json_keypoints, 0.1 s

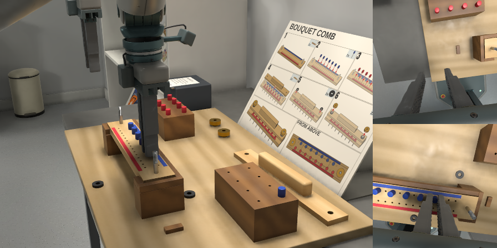R 490 -157 101, 0 0 -100, -2 -100 0, 11. L 461 204 184, 0 0 -100, -2 -100 0, 42. Camera 273 -921 441, 33 88 -35, 93 -37 -3
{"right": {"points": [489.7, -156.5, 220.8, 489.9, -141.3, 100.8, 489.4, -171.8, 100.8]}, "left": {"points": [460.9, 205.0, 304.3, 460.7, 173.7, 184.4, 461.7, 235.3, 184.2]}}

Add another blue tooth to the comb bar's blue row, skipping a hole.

{"right": {"points": [490.1, -156.2, 221.0, 490.1, -133.4, 101.0, 489.4, -178.9, 101.0]}, "left": {"points": [461.3, 204.9, 304.2, 461.0, 173.6, 184.3, 462.1, 235.2, 184.1]}}
